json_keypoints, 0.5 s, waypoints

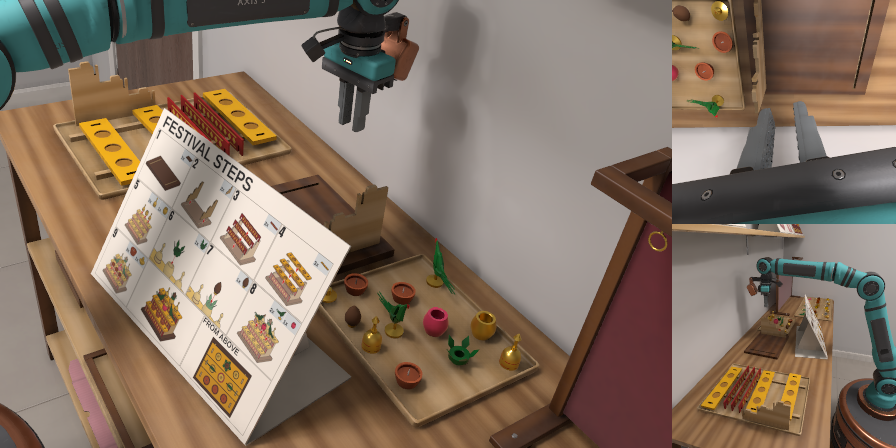R 811 233 1014, 1 0 -100, -54 84 -1, 20. Base. Camera 520 -745 1543, 23 78 -59, 97 -21 10
{"arm": {"points": [810.2, 233.9, 1133.9, 822.4, 216.3, 1014.1, 800.6, 250.3, 1013.7]}, "base": [0.0, 0.0, 0.000]}

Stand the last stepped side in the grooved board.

{"arm": {"points": [714.8, 333.1, 1122.6, 734.2, 325.9, 1002.7, 696.6, 340.7, 1002.5]}, "base": [0.1, -0.1, 0.000]}
